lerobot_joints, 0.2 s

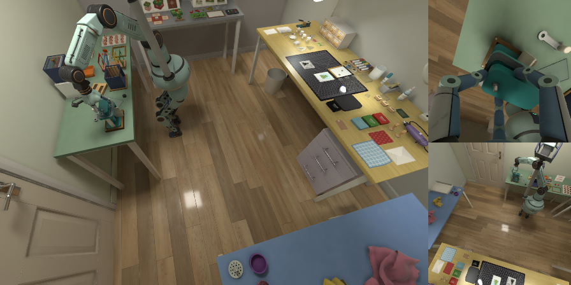R joints -60 37 73 -7 67 148, 282 516 969, -3 0 -100, 8 -100 0, 54, tips 0 -32 145, 32 18 146, -32 17 146. Torso joints 237. Base. Camera -240 1318 1760, -10 -50 -86, -98 18 1
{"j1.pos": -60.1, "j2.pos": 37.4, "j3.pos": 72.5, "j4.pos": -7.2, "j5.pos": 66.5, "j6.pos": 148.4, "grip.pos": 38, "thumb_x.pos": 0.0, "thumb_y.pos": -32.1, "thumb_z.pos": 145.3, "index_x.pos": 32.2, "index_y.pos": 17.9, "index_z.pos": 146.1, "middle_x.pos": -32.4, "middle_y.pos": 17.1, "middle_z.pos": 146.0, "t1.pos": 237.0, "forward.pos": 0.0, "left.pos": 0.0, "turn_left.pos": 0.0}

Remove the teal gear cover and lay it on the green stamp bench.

{"j1.pos": -61.0, "j2.pos": 36.1, "j3.pos": 74.6, "j4.pos": -9.7, "j5.pos": 64.5, "j6.pos": 150.3, "grip.pos": 28, "thumb_x.pos": 0.0, "thumb_y.pos": -22.2, "thumb_z.pos": 141.7, "index_x.pos": 11.7, "index_y.pos": 9.4, "index_z.pos": 139.1, "middle_x.pos": -12.3, "middle_y.pos": 9.3, "middle_z.pos": 139.0, "t1.pos": 237.1, "forward.pos": 0.1, "left.pos": 0.0, "turn_left.pos": 0.0}
